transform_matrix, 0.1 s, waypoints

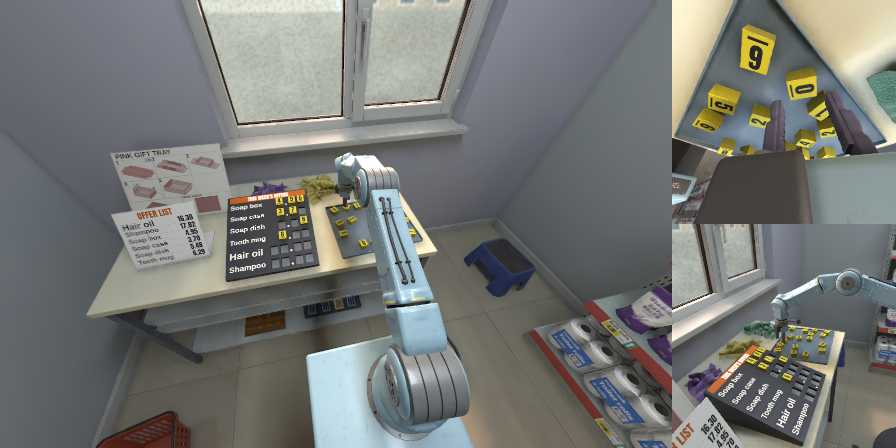R 751 -28 63, 0 0 -100, 86 -51 0, 41. Camera 19 168 731, 67 -14 -73, -21 -98 0
matrix: 0.509 0.860 0.002 0.751 0.860 -0.509 0.000 -0.028 0.001 0.002 -1.000 0.063; gripper: 0.041

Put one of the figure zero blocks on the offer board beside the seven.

matrix: 0.510 0.860 0.005 0.751 0.860 -0.510 -0.002 -0.030 0.001 0.006 -1.000 0.052
